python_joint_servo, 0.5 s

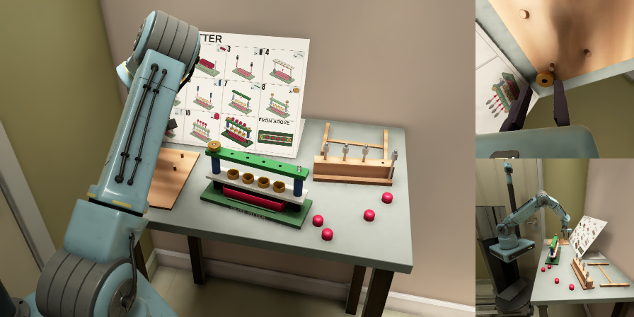R joints -26 51 40 92 -56 61 -49, 418 435 48, 0 0 -100, -92 -40 0, 37. Torso joints 524. Base. Camera -27 -457 736, 50 60 -62, 75 -66 -3
arm.servo_j([-0.459, 0.893, 0.693, 1.599, -0.970, 1.066, -0.861])
arm.gripper.move(0.037)
torso.move(0.524)
base.move(0.000, 0.000, 0.000)

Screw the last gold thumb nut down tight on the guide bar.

arm.servo_j([-0.470, 0.928, 0.673, 1.596, -0.981, 1.028, -0.837])
